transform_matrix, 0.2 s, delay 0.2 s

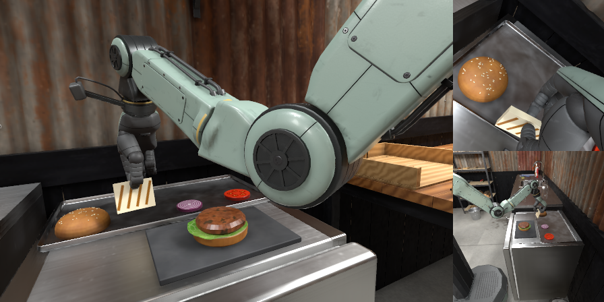R 671 201 82, -29 4 -96, 95 -10 -29, 0, tips 22 41 129, 24 68 131, 8 53 79, -13 50 70. Camera 140 284 240, 86 -49 -16, -50 -86 -4
matrix: 0.102 0.951 -0.291 0.671 0.995 -0.096 0.036 0.201 0.007 -0.293 -0.956 0.082; gripper: 0.000; thumb: 0.022 0.041 0.129; index: 0.024 0.068 0.131; middle: 0.008 0.053 0.079; ring: -0.013 0.050 0.070

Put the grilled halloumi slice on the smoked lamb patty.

matrix: 0.102 0.951 -0.292 0.671 0.995 -0.096 0.036 0.201 0.006 -0.294 -0.956 0.122; thumb: 0.022 0.043 0.128; index: 0.025 0.065 0.129; middle: 0.008 0.053 0.084; ring: -0.013 0.049 0.075
